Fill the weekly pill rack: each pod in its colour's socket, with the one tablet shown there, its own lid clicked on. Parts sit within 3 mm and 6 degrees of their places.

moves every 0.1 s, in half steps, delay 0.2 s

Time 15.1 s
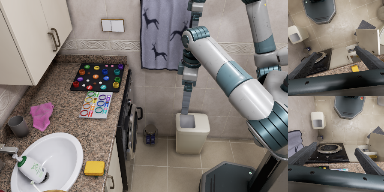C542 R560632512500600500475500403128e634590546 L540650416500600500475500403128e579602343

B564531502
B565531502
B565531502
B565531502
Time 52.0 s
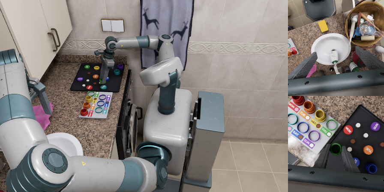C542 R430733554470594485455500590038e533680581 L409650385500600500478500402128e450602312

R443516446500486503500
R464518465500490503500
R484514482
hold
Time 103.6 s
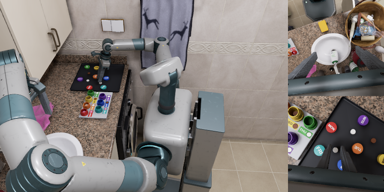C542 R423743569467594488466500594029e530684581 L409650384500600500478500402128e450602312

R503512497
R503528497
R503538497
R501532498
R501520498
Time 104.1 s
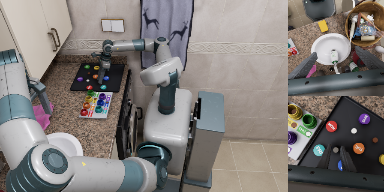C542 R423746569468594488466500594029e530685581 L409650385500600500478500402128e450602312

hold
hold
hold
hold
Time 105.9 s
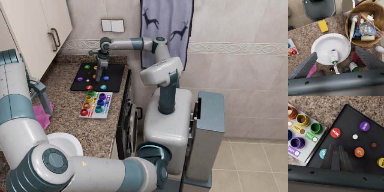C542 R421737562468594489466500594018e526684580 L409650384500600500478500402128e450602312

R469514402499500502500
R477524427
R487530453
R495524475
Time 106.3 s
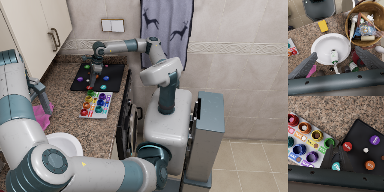C542 R414736544468594489466499594018e515683579 L409650384500600500478500402128e450602312

hold
R501504496
hold
hold
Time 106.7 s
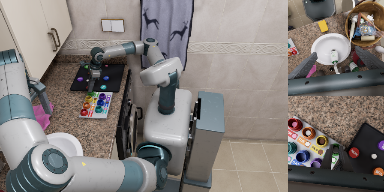C542 R412740538468594488466500594018e512685579 L409650385500600500478500402128e450602312

hold
R501502498
R501504498500500500510
R501504498500500500508
hold
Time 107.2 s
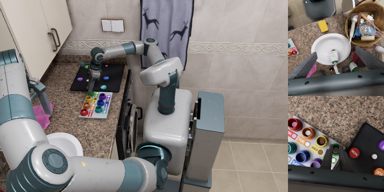C542 R412741538468594488466500594018e512685579 L409650384500600500478500402128e450602312

hold
R503496500
R503480505
R506464515500506500500
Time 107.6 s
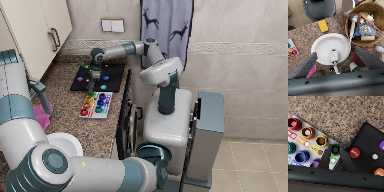C542 R412742538468594488466500594026e512685579 L409650384500600500478500402128e450602312

R511458543500524503500
R519464572500548503500
R527476600499566504500
R530486612501576506500
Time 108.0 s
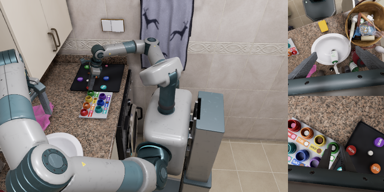C542 R413737543466594490473500596026e514684579 L409650384500600500478500402128e450602312

R529492619501578506500
R529496619502580507500
R530496621502580507500
R530498621503580505500e523494503
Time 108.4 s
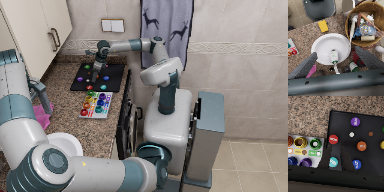C542 R418735562463593506516500599026e523683580 L409650385500600500478500402128e450602312

R530496621505578504500
R530496621506580505500
R532498619506580505500
R530500618506580505500
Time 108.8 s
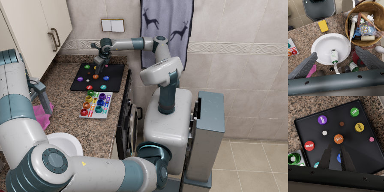C542 R422735583467591523559501581026e528683581 L409650385500600500478500402128e450602312

R527504618507580504500
R527512615507578501500
R521526600507572501500
R514536581507560501500e450508495
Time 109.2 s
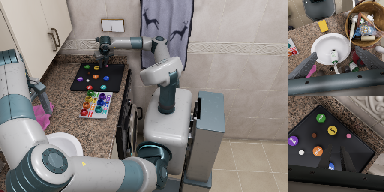C542 R427735603480590539589501545026e527683580 L409650385500600500478500402128e450602312

R508538556506544499500
R505530535504528501500
R503516515503514500500
hold
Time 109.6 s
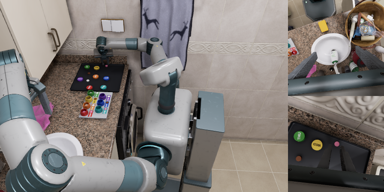C542 R430741617494589546599500513026e519685580 L409650385500600500478500402128e450602312

hold
hold
hold
hold
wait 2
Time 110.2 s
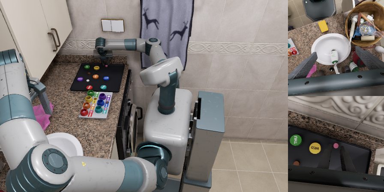C542 R430743619496588547600500509026e517685579 L409650385500600500478500402128e450602312

R501496496
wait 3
R499512507
R500526516
R499536520
R500532518
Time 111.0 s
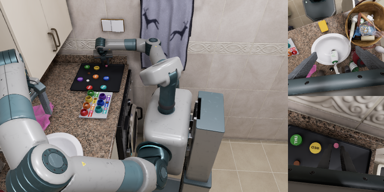C542 R429743619496588547600500509026e517685579 L409650385500600500478500402128e450602312

R500518510
hold
R501500498
hold
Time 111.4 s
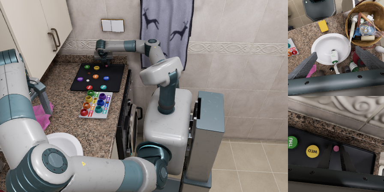C542 R429749622496588547600499509026e516687579 L409650385500600500478500402128e450602312

hold
hold
R501496498500502500487
hold
hold
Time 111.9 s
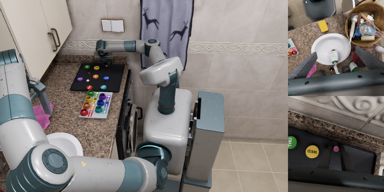C542 R429750622496588547600500509026e516687579 L409650385500600500478500402128e450602312

hold
R502486491
R502468481
R503448461502496501500
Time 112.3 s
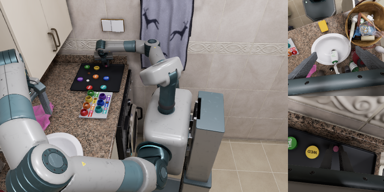C542 R429750622497588547600500508019e516687579 L409650385500600500478500402128e450602312

R505432440500490500500
R507430415500476500500
R507438394500460500500
R505456377500446500500
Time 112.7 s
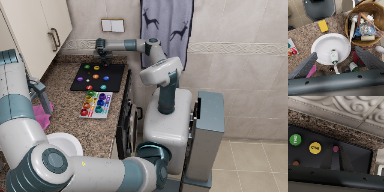C542 R429743617495588547599500511019e518685579 L409650385500600500478500402128e450602312

R504474369498438499500
R503488363498436499500
R503496363498436499500
R505500362498436499500
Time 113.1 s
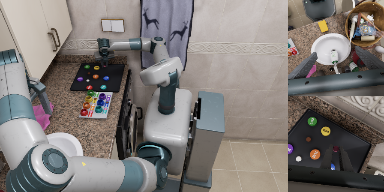C542 R430735598482588545593500537019e526683580 L409650384500600500478500402128e450602312

R505500362498436499500
R503500360497434500500
R502498362497434500500e510492500 Le499500504
R503498360498434499500
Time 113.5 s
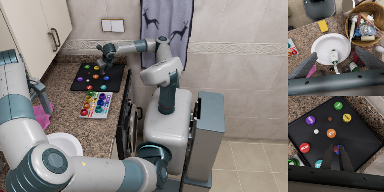C542 R430734576468588536573499568019e531683581 L409650385500600500478500402128e450602312

R503498360498436499500
R503500360498436499500
R502500362498436499500
R502500362498434499500
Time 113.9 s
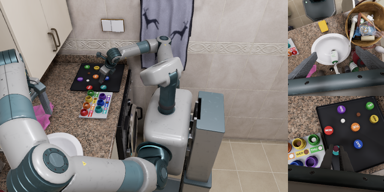C542 R431734553457588521543499590019e533682581 L409650385500600500478500402128e450602312

R503498360497434500500
R503498360497434500500
R505500362498436499500e443500494 Le499500502
R503506370498438499500e437498495
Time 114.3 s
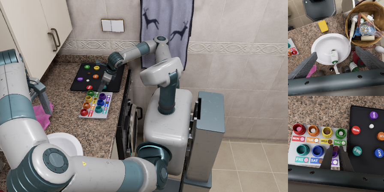C542 R431735530453588504507499600019e528683581 L409650385500600500478500402128e450602312

R503514389500446500500e441502493
R503522414499456502500
R503528443499470502500
R504524470498482499500
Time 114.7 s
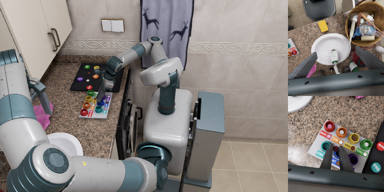C542 R431736508455588487471499596019e518683580 L409650384500600500478500402128e451602312

hold
R501504496500498500500
R501500498
hold
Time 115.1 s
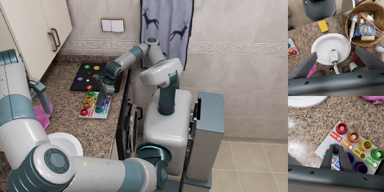C542 R431740501458588480458500591019e514685579 L409650384500600500478500402128e451603313

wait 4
R500498500
hold
hold
hold
R504502498
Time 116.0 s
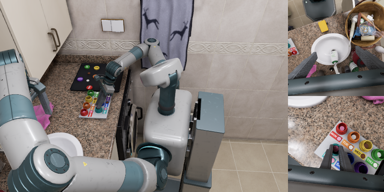C542 R431740501457588480458500591019e515685579 L409650384500600500478500402128e451603313

R504506498500500500510
R504506498500500500507
hold
hold
R501496498
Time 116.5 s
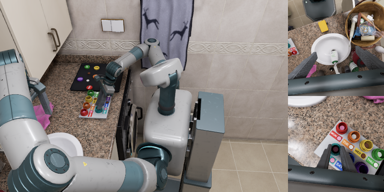C542 R431741501457588480458500591026e515686579 L409650384500600500478500402128e451603313

R499480507
R494464521
R483460553501500498500
R473466581503502497500
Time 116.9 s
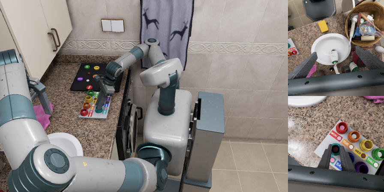C542 R431741501458588480458500591026e515685579 L409650384500600500478500402128e451603313

R465480609
R460488622503504497503
R457494628501504496500
R456496629502504494500e509492502
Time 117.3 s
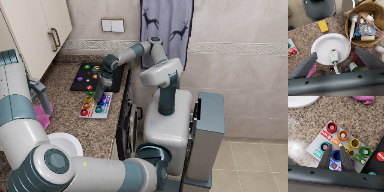C542 R427735513459589481458500591026e520684580 L409650384500600500478500402128e451603313

R456498629504504495500
R456498629505504497500
R456500629504504495500
R456498629504504495500
